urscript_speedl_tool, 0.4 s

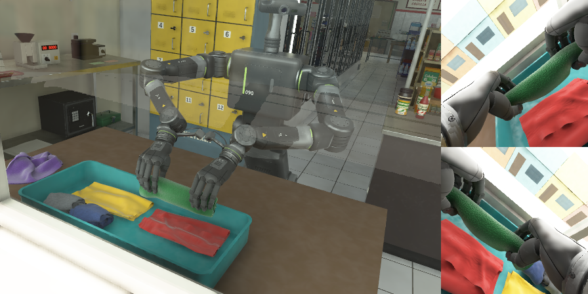R -144 519 914, -5 96 -28, -30 -28 -91, 22, tips 16 25 124, 21 62 126, 4 62 126, -13 56 122, -27 57 109. L -11 518 847, -20 96 -20, 55 28 78, 25, tips 15 -26 124, 21 -66 125, 4 -65 125, -13 -61 122, -28 -62 109. Base. Camera 1463, 3 38 92, 100 -9 0

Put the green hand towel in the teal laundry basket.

speedl(in_tool([-0.018, 0.079, 0.068, -0.08, 0.00, -0.02]), a=5) # right
rq_move(235) # right
set_thumb([0.000, 0.000, 0.000]) # right
set_index([0.000, 0.000, 0.000]) # right
set_middle([0.000, 0.000, 0.000]) # right
set_ring([0.000, 0.000, 0.000]) # right
set_little([0.000, 0.000, 0.000]) # right
speedl(in_tool([-0.015, -0.081, 0.069, 0.08, -0.01, 0.02]), a=5) # left
rq_move(195) # left
set_thumb([0.000, 0.000, 0.000]) # left
set_index([0.000, 0.000, 0.000]) # left
set_middle([0.000, 0.000, 0.000]) # left
set_ring([0.000, 0.000, 0.000]) # left
set_little([0.000, 0.000, 0.000]) # left
set_base([0.000, 0.000, 0.000])
